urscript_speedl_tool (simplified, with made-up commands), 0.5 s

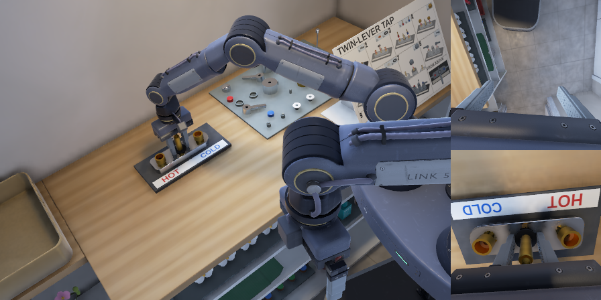R -274 928 947, 0 100 0, -81 0 -59, 37. L 47 592 339, 0 100 0, 35 0 -94, 110. Base. Camera 974, -10 71 70, 99 14 0

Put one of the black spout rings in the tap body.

right: speedl(in_tool([0.000, 0.001, -0.010, 0.00, 0.00, 0.00]), a=5)
right: rq_move(134)
left: speedl(in_tool([0.000, 0.000, 0.000, 0.00, 0.00, 0.00]), a=5)
left: rq_move(0)
set_base([0.000, 0.000, 0.000])
